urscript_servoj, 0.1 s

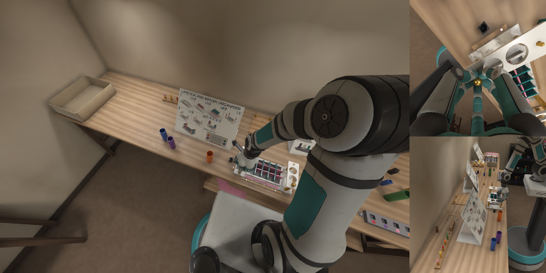R joints -23 21 139 0 21 110, 375 134 911, 0 0 -100, 6 -100 0, 10, tips 0 -13 145, 13 -4 145, 8 11 145, -8 10 146, -12 -4 146. Torso joints 742. Base. Camera 7 213 1676, 52 20 -83, 36 -93 0
servoj([-0.3996, 0.3580, 2.4179, -0.0003, 0.3652, 1.9151])
rq_move(239)
set_thumb([0.000, -0.013, 0.145])
set_index([0.013, -0.004, 0.145])
set_middle([0.008, 0.011, 0.145])
set_ring([-0.008, 0.010, 0.146])
set_little([-0.012, -0.004, 0.146])
set_torso([0.742])
set_base([0.000, 0.000, 0.0000])

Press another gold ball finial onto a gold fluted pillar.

servoj([-0.4012, 0.3846, 2.4133, 0.0014, 0.3449, 1.9152])
rq_move(217)
set_thumb([0.000, 0.012, 0.126])
set_index([-0.020, 0.007, 0.117])
set_middle([-0.013, -0.018, 0.116])
set_ring([0.014, -0.021, 0.113])
set_little([0.023, 0.008, 0.114])
set_base([0.000, 0.000, 0.0001])
